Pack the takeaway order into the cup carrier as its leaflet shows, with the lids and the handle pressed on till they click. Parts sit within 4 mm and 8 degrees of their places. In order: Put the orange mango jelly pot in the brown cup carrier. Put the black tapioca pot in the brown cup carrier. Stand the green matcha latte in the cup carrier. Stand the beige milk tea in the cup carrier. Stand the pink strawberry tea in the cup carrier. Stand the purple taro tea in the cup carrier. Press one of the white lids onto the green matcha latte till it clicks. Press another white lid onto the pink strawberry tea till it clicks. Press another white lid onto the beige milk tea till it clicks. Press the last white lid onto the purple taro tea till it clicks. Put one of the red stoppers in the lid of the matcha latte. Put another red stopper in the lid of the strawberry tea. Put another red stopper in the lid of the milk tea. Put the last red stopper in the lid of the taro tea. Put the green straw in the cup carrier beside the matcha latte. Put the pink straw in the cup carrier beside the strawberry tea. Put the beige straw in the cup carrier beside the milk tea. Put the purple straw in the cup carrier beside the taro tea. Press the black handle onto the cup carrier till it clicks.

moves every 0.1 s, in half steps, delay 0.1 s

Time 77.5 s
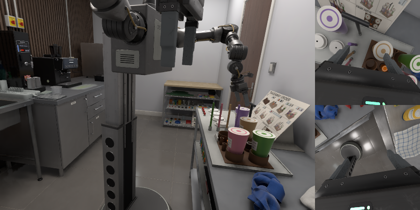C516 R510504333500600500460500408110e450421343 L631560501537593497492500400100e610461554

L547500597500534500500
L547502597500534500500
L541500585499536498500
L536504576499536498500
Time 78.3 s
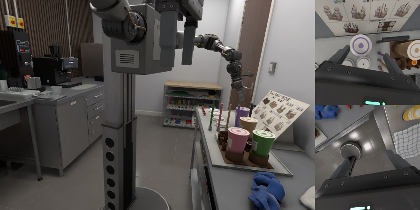C516 R509504333500600500460500408110e450421343 L647563534533593483455500411100e596470592

L509542520
L502532508
L500516500
hold
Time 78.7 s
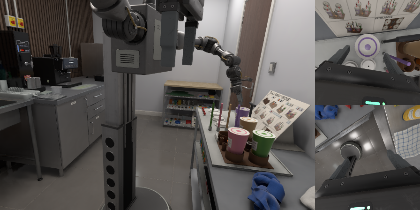C516 R510504333500600500460500408110e450421343 L648571538533593482452500412100e595474594

hold
hold
hold
L507522496
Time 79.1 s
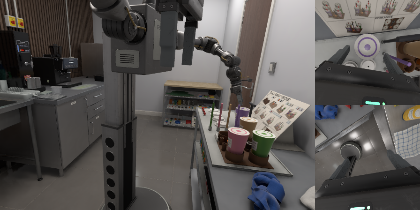C516 R509504333500600500460500408110e450421343 L648571538533593482452500412100e595474593

L514542492
L518554491500502500500
L518548491
L514538492
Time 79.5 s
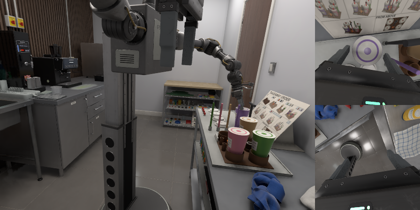C516 R510504333500600500460500408110e450421343 L651579536533593482452500412100e598478590

L509522495499500498482
L504510498
L500504500
hold
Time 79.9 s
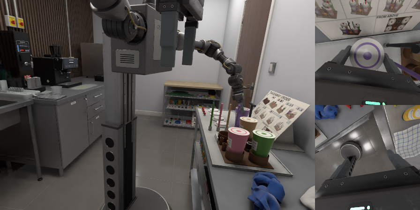C516 R509504333500600500460500408110e450421343 L653584535533593481452500412091e599481587

hold
hold
hold
hold
L500474500
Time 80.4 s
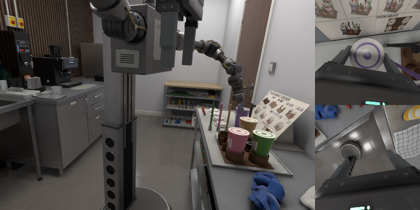C516 R509504333500600500460500408110e450421343 L653584535533592481452500412091e599481587

L500442500
L504406498e492448518
L499386498
L498376496
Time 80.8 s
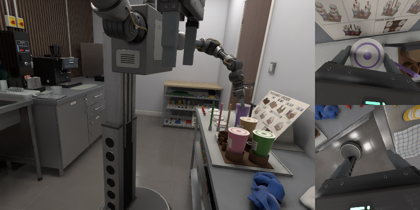C516 R510504333500600500460500408110e450421343 L653575535533593482452500412091e598476589

L498378496
L501382497
L501384497
L495384491e488446504
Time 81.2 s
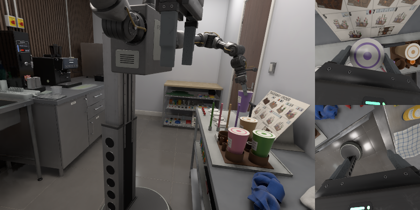C516 R510504333500600500460500408110e450421343 L653548535533593482452500412091e594463594

L488386482e493444495
L468400461e499450485
L449424439e504456478
L435450421e512462464
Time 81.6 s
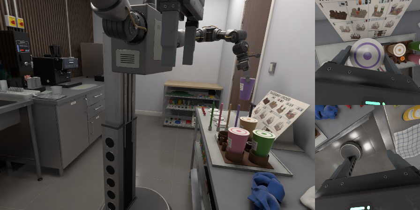C516 R510504333500600500460500408110e450421343 L650530532533593482452500412091e593455594

L430472415500500500500e520466453
L426488413e524470444
L426494413e528472433
L426502413e529476423
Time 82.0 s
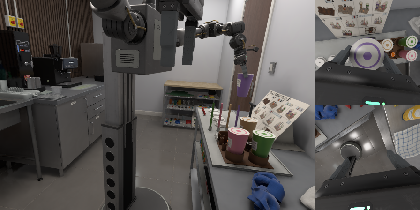C516 R510504333500600500460500408110e450421343 L636524515533593482452500412091e597448585

L426508413e529476410
L426522417
L430532420
L435548426
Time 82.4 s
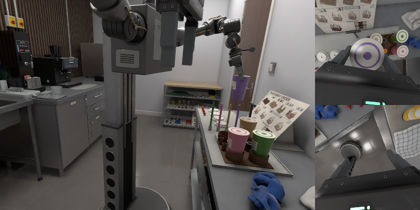C516 R510504333500600500460500408110e450421343 L621526498533593482452500412091e603444568

L443562435
L455580449e523542408
L467594463e521562425
L478602480e517574443
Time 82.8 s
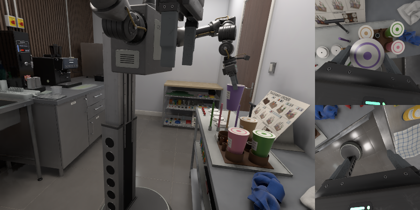C516 R510504333500600500460500408110e450421343 L610539484533593482452500412091e608449547

L487600489
L494586497
L496572502
L499548503
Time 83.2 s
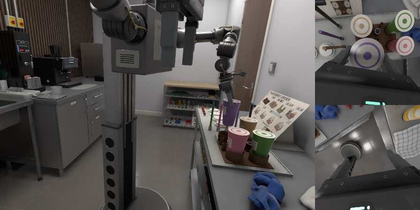C516 R510504333500600500460500408110e450421343 L606560480533593482452500412091e612465538

L499530503
L498512501
hold
hold
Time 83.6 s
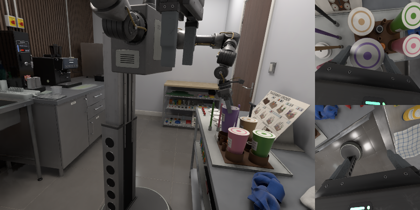C516 R510504333500600500460500408110e450421343 L606568480533593482452500412091e612473538

hold
L499508503
L499522503
L498534501
L498540501
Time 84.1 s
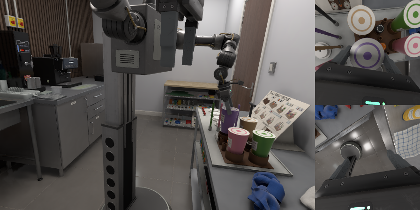C516 R510504333500600500460500408110e450421343 L606570481533593482452500412091e612475538

L498540501
L498538501
L498528501
L498520501
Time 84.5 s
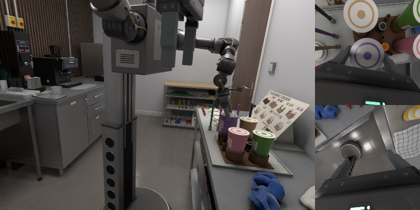C516 R510504333500600500460500408110e450421343 L606580481533593482452500412091e612484538

L498512501e498506496
L500506500e499498494
Le501496497
hold
